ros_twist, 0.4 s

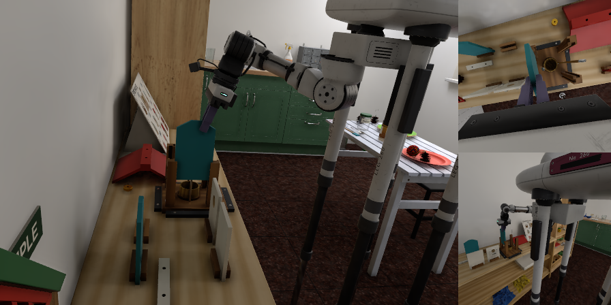R 645 89 260, 32 0 -95, 0 -100 0, 8. Base. Camera 772 977 528, -21 -91 -35, -98 18 11

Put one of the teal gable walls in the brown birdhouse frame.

twist: {linear: {x: -0.002, y: -0.001, z: -0.156}, angular: {x: 0.01, y: 0.01, z: 0.00}}
gripper: {position: 0.000}
cmd_vel: {linear: {x: 0.000, y: 0.000}, angular: {z: 0.000}}
